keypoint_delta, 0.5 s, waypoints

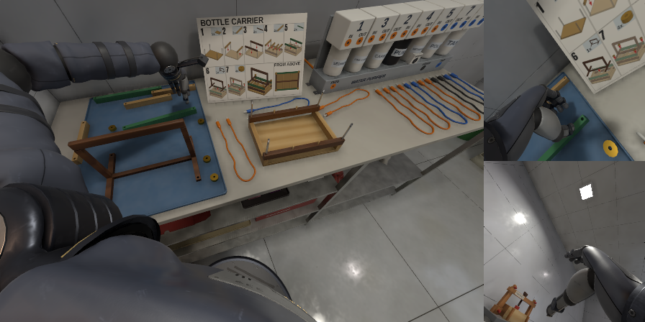R 137 -264 269, 23 2 97, -5 -100 3, 96, tips 15 -12 123, 21 106 124, 4 106 125, -13 107 122, -28 104 102. L -212 442 611, 0 100 -1, 19 -1 -98, 32, tips 15 -23 125, 21 -71 126, 4 -70 125, -13 -70 122, -27 -73 109. Base. Head 25 55. Camera 523, 0 82 57, 100 0 0

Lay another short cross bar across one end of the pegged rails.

R501500500i500500500r500500500 L410527633499500507499499498t500500500i500501500m500501500r500500500l500500500 B500500500 E501499
